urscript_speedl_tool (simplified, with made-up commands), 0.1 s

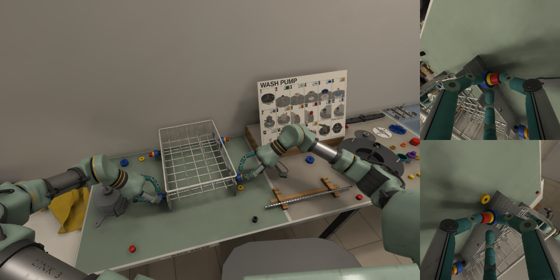R 128 645 481, -70 69 -18, -67 -72 -18, 30, tips 0 -25 148, 19 11 146, -19 11 146. L -217 649 386, 49 86 15, -82 52 -23, 32, tips 0 27 148, 19 -12 146, -19 -11 146. Base. Camera 1571, -1 69 72, 100 2 0

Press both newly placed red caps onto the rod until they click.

right: speedl(in_tool([-0.005, 0.005, 0.014, 0.00, 0.00, 0.00]), a=5)
right: rq_move(226)
right: set_thumb([0.000, 0.000, 0.000])
right: set_index([0.000, 0.000, 0.000])
right: set_middle([0.000, 0.000, 0.000])
left: speedl(in_tool([0.003, -0.016, 0.014, 0.00, 0.00, 0.00]), a=5)
left: rq_move(222)
left: set_thumb([0.000, -0.009, 0.002])
left: set_index([0.000, 0.000, 0.000])
left: set_middle([0.000, 0.000, 0.000])
set_base([0.000, 0.000, 0.00])
